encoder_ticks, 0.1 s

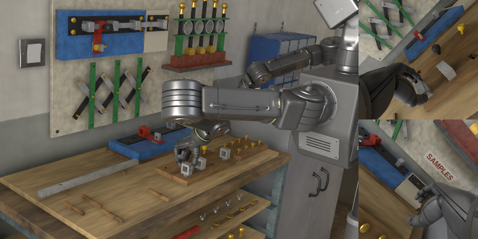R joints 113 52 -124 114 59 -54 75, 543 -211 135, 0 0 -100, 100 0 0, 41, tips 13 13 105, 20 66 105, 6 66 105, -8 33 56, -18 33 50. L joints 101 60 -126 138 33 -66 95, 422 194 68, 1 0 -100, -100 0 -1, 26, tips 13 -18 104, 20 -57 105, 5 -56 106, -8 -34 52, -17 -34 47. Torso joints 703. Base. Camera -391 1265 636, 60 -74 -30, -76 -64 9
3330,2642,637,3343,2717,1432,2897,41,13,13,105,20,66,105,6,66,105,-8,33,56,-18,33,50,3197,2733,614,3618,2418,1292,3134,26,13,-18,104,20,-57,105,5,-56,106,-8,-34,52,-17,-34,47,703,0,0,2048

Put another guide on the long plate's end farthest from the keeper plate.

3330,2643,637,3343,2717,1432,2897,40,13,13,105,20,65,105,6,66,105,-8,33,56,-17,33,50,3197,2733,614,3618,2418,1292,3134,11,14,-30,102,19,-51,104,5,-48,103,-8,-34,50,-17,-34,45,703,0,0,2048
